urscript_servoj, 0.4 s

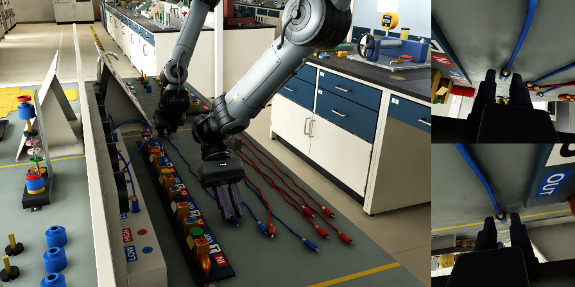R joints 20 31 -78 57 -25 -73 -6, 302 -410 15, 6 -71 -70, 100 8 0, 21. L joints 15 -2 -74 40 7 -89 -26, 264 146 15, -2 71 -71, -100 -4 0, 21. Torso joints 737. Base. Camera 535 837 493, -29 -87 -39, -95 32 0
servoj([0.3469, 0.5331, -1.3548, 0.9905, -0.4301, -1.2678, -0.0997]) # right
rq_move(198) # right
servoj([0.2556, -0.0317, -1.2975, 0.6953, 0.1148, -1.5526, -0.4487]) # left
rq_move(197) # left
set_torso([0.737])
set_base([0.000, 0.000, 0.0000])

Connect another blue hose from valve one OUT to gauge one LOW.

servoj([0.3482, 0.5246, -1.3635, 0.9724, -0.4215, -1.2571, -0.1016]) # right
servoj([0.2569, -0.0415, -1.2999, 0.6736, 0.1121, -1.5384, -0.4468]) # left
set_base([0.000, 0.000, -0.0004])
